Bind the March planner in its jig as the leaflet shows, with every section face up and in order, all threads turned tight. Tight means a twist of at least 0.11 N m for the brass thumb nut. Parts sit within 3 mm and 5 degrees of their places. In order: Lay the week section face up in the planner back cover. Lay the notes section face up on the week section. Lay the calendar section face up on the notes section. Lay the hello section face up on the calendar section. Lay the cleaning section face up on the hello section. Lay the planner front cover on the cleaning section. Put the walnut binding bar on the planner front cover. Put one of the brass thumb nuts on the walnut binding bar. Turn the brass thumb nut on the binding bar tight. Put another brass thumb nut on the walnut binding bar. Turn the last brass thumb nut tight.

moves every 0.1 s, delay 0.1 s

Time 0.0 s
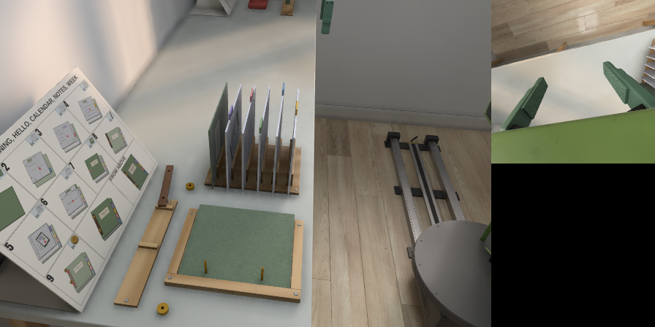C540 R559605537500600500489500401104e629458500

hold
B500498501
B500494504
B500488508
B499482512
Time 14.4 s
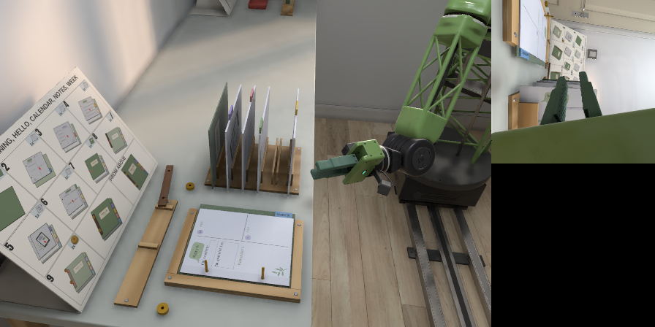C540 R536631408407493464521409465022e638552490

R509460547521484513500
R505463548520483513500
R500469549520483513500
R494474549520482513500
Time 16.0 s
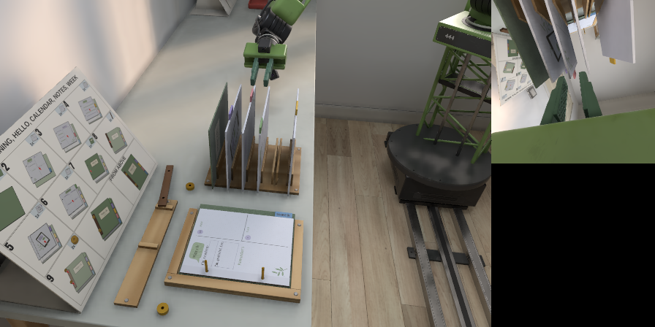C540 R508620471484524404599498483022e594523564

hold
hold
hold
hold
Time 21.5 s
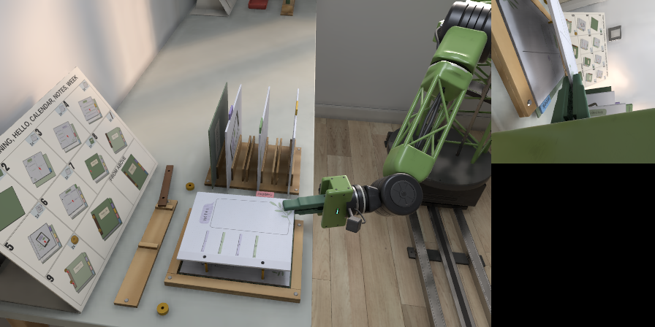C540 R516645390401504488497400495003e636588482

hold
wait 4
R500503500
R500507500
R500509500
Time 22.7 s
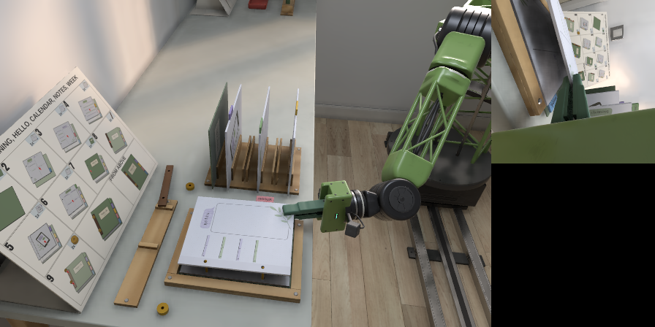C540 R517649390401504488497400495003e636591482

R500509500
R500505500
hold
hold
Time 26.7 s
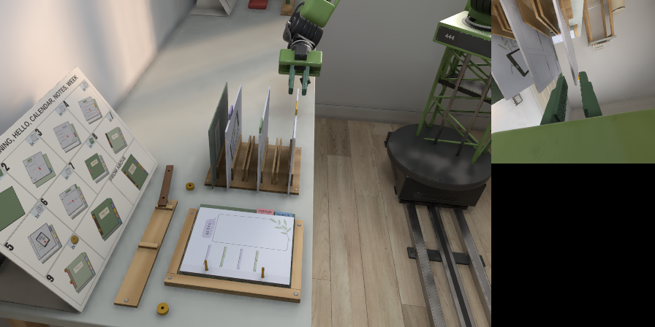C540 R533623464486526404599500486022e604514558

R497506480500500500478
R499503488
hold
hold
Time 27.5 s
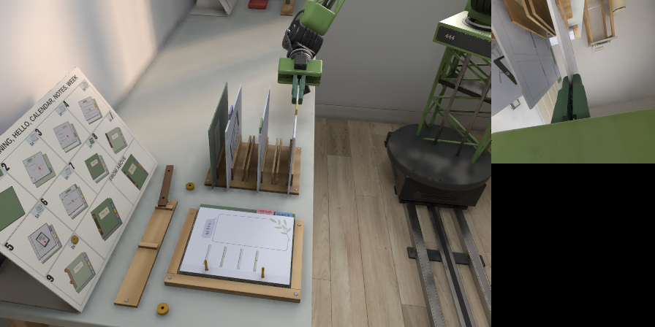C540 R532625456486526405599500486003e604518552

R498463483
R497455478498501500500
R495454472493505496500
R493460469488511491500
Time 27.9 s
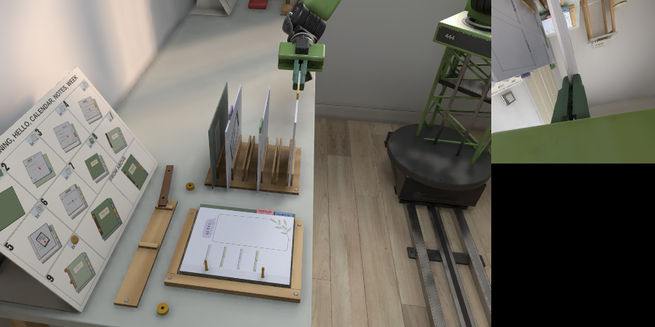C540 R531609448486525404599499485003e609511551

R491469469484514488500
R491477471482516487500
R491488473481517486500
R492496473481517486500
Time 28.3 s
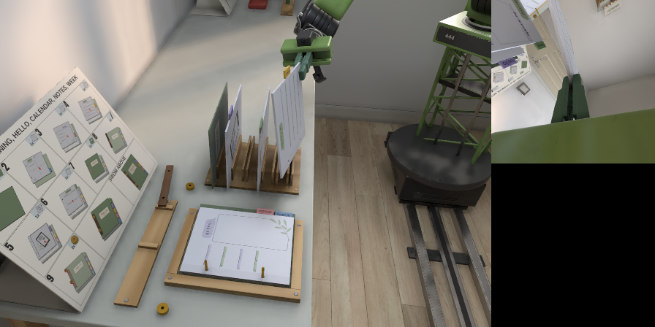C540 R527596436469507405592476468003e614510544

R491507473482517486500
R492515473482517486500
R493522472481518486500
R493525473482518486500
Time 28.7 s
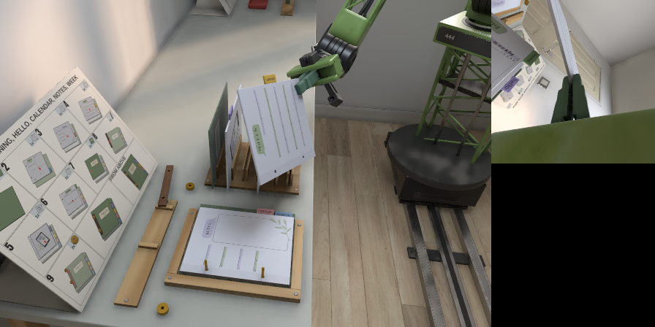C540 R524599424446492416574448457003e618519531

R493528473482518486500
R493530474482518486500
R494532473482518487500
R494532474482518487500
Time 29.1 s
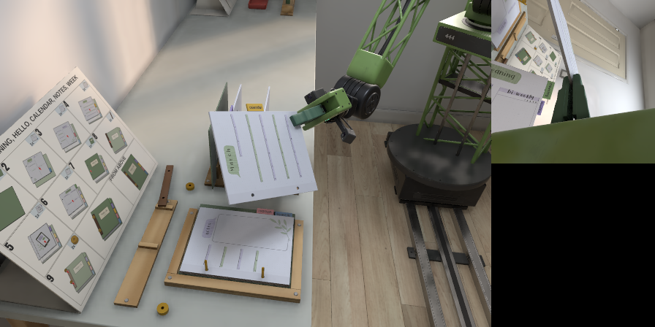C540 R521611412425486436550424458003e623534513

R495534474482518486500
R496535475482518486500
R496536475482518486500
R496537475482517486500
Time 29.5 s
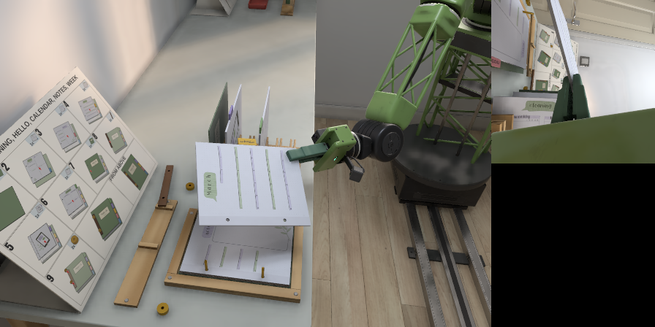C540 R518624401409490461523407471003e629553497

R497538475483516487500
R498538478485515489500
R499534484489511492500
R500526490493506495500
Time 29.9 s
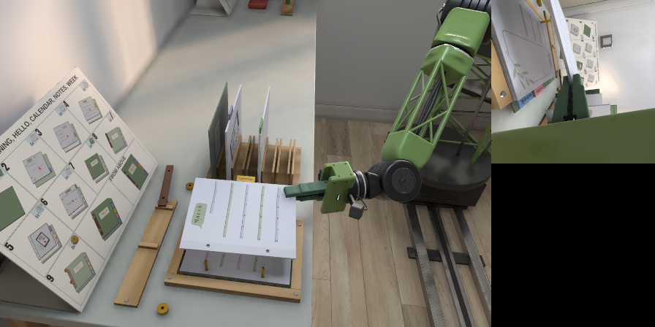C540 R517640391401501484500400491003e635577485

R500513496496503498500
hold
R500501500500500500500
hold
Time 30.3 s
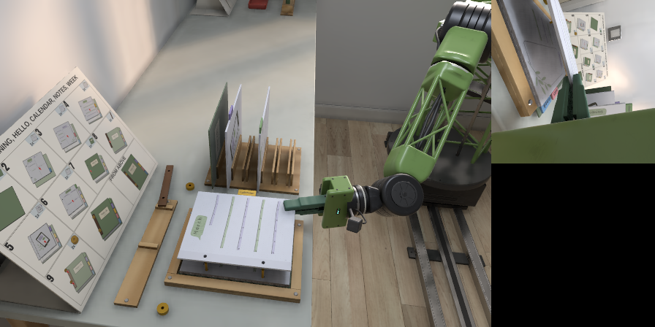C540 R517645390401504488497400495003e636588482

hold
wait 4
R499502500
R499506500
R500509500500500501500
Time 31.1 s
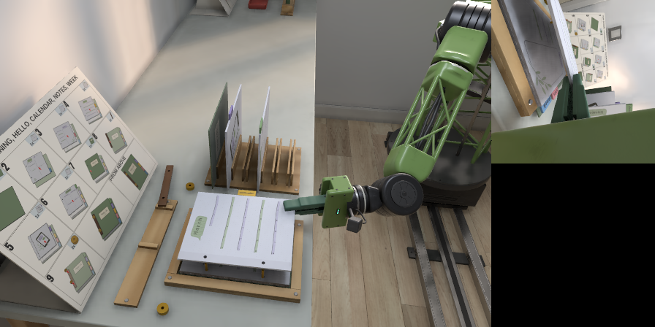C540 R517645390401504488497400495003e636588482

R500508500
R500509500
R500510500
R500511500
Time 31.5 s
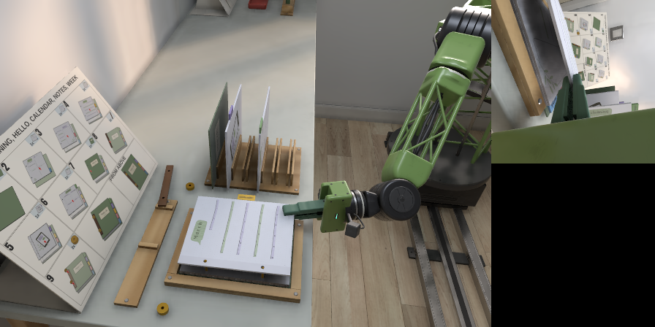C540 R517649390401504488497400495003e636591482

R500511500
R500508500
hold
hold
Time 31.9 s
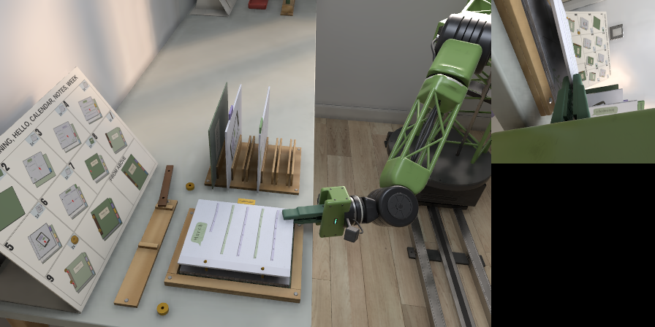C540 R517652390401501488499400497004e636595481

hold
R500495500
R500488500
R500482500
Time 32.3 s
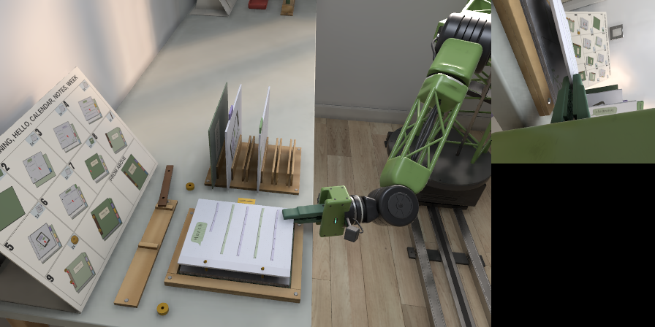C540 R517651390401502488498400496004e636594481

R500482500
R500488500
R500496500
hold
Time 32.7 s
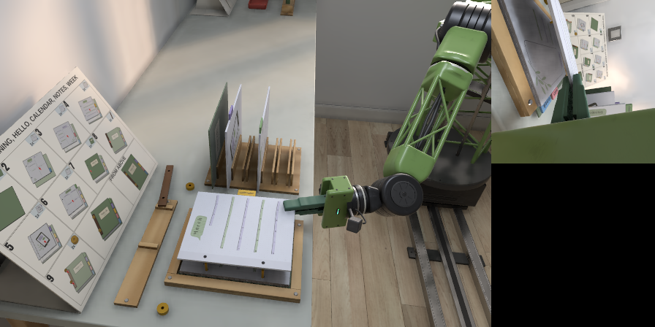C540 R517645390401504488497400495003e636588482

hold
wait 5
R500503500
R500507500
R500509500
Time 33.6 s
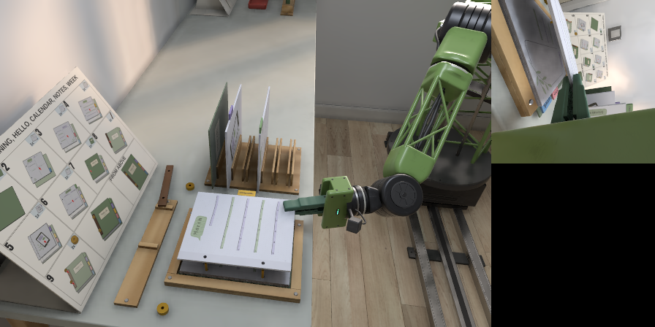C540 R517646390401504488497400495003e636588482

R500508500
R500509500
R500511500
R500510500
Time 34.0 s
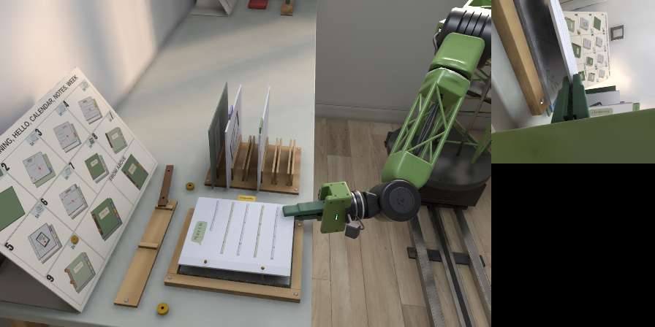C540 R517650390401504488497400495003e636591482

R500508500
hold
hold
R500500500
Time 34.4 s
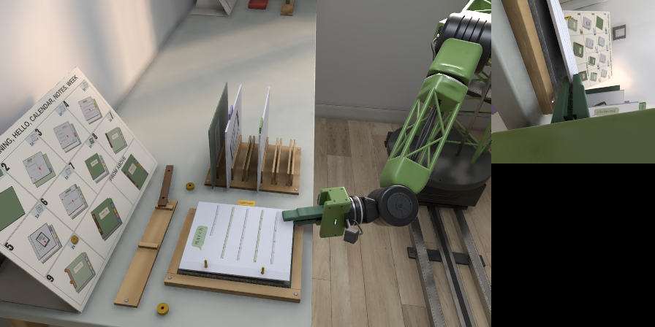C540 R517653390401503488497400495003e636594481

hold
hold
hold
R500499500500500500510
R500500500500500500506
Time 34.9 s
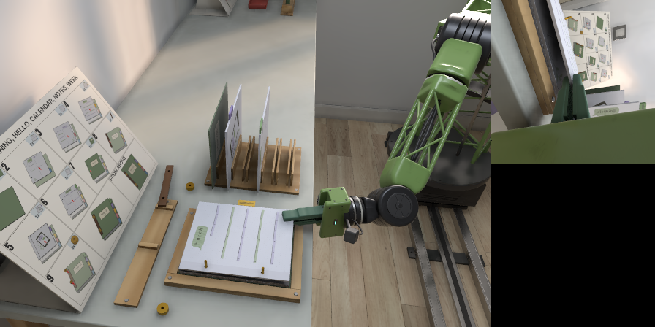C540 R517653390401504488497400495003e636595481

hold
hold
R506499499
R516499497
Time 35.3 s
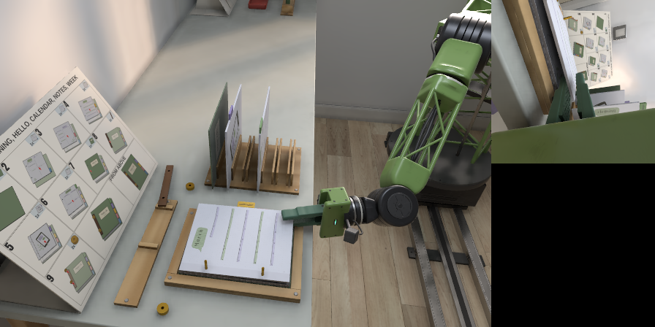C540 R517653390401504488497400495012e636595481

R522493500502497501510
R520482507506492504500
R515471515510486506500
R510467520514482508500
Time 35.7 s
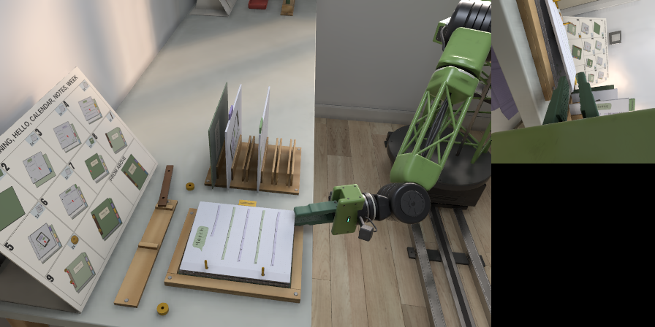C540 R525648391402500480502401489022e638576483

R506463525515480509500
R504462526516479509500
R502462529516479509500
R500463533517479510500
